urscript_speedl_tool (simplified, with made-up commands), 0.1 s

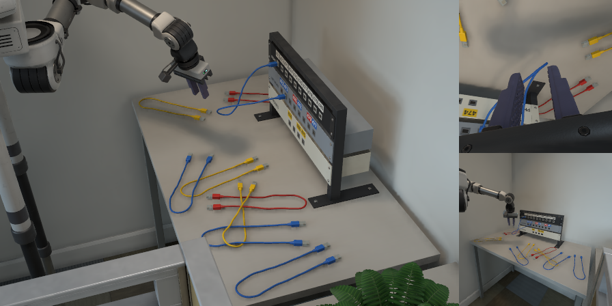R -123 902 1574, 20 95 25, -78 -1 63, 28. Base. Camera 1111, -2 58 81, 100 4 0

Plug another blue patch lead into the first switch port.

speedl(in_tool([0.210, -0.116, 0.120, -0.16, -0.01, -0.48]), a=5)
rq_move(191)
set_base([0.000, 0.000, 0.00])
